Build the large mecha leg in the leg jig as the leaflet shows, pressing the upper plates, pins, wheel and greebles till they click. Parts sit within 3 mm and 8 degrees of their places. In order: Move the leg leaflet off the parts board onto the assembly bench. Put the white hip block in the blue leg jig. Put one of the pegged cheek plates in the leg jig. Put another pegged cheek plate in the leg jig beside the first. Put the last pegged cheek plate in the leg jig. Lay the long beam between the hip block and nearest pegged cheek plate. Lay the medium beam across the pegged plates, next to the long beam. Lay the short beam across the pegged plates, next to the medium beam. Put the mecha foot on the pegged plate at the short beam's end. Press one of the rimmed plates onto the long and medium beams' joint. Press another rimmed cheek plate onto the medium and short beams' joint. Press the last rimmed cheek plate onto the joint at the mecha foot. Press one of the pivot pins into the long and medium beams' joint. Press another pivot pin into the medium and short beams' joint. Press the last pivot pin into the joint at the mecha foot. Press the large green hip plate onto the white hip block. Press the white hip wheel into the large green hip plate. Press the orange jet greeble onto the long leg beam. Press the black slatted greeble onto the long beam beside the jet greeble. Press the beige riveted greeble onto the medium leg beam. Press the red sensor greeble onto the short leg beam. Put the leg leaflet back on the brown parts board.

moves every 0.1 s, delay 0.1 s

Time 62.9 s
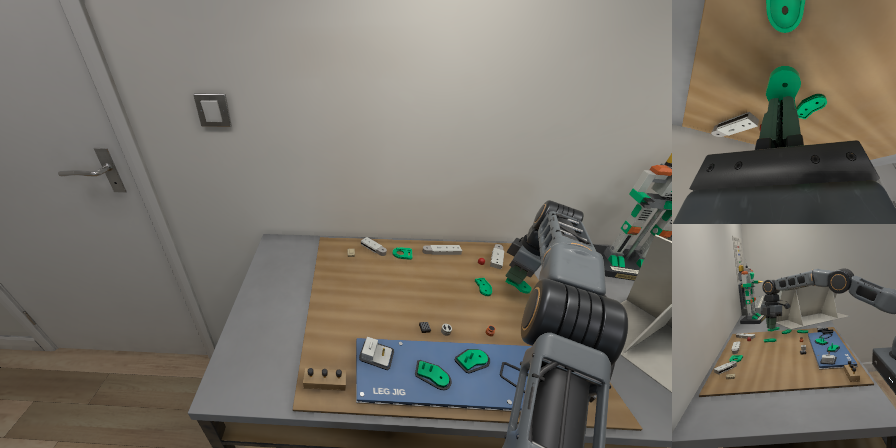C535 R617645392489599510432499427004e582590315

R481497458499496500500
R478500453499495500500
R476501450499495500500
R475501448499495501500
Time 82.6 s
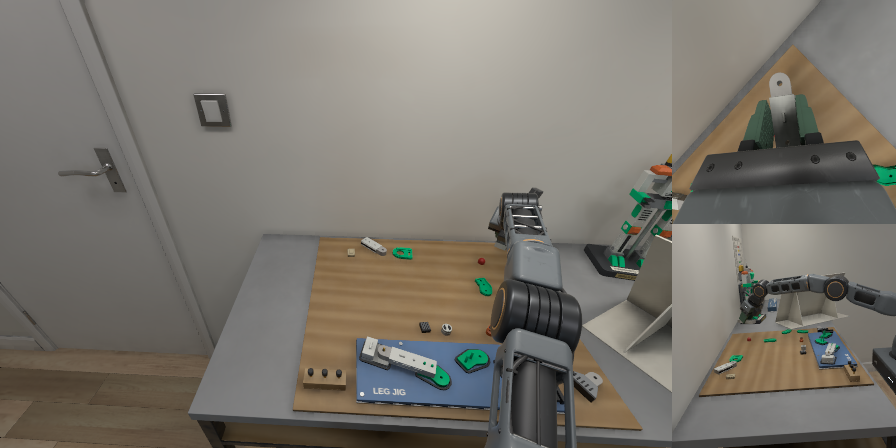C535 R624633424534579551577508436029e575596321

R478495470501527525500
R478502469500529525500
R477503468499530525500
R477503468498532524500
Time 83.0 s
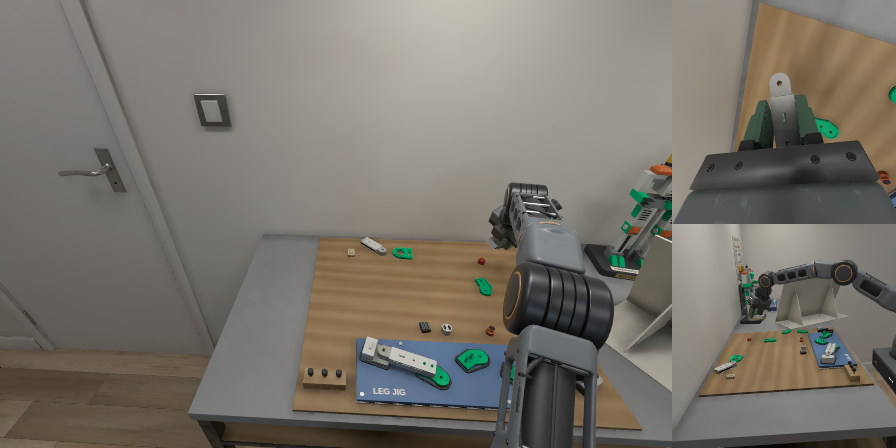C535 R614630411522589540538529412029e572580314

R478502468497532522500
R477502468495533521500
R477502467494533521500
R477502468493533520500
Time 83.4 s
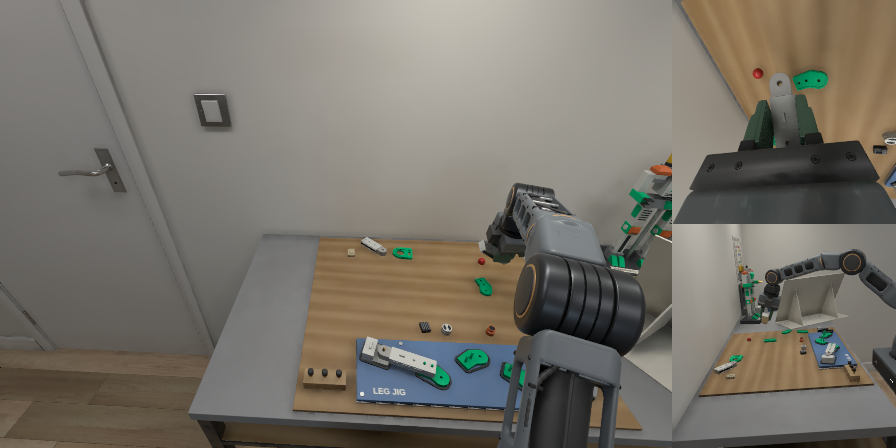C535 R605630397508596527483528406029e569571307

R477501468491534518500
R477502468489534517500
R477502468488534516500
R477501468487535514500
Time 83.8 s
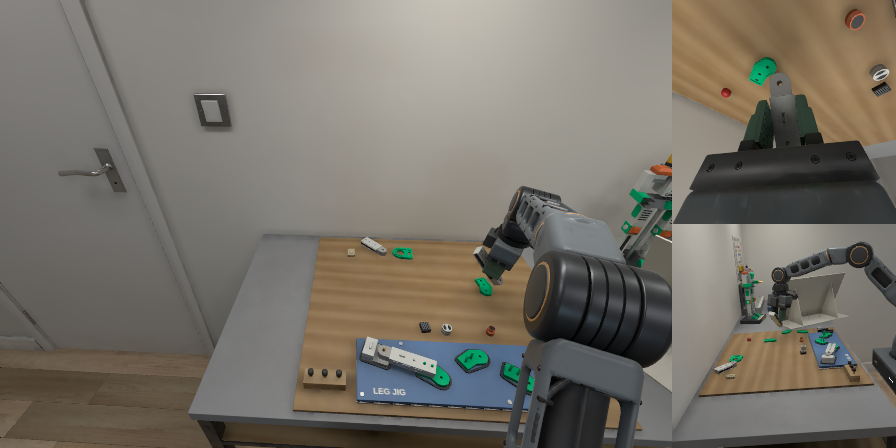C535 R595631383493599513433505425029e567564301

R477501468486534513500
R477501468485534512500
R477501468484534511500
R477500468482534510500
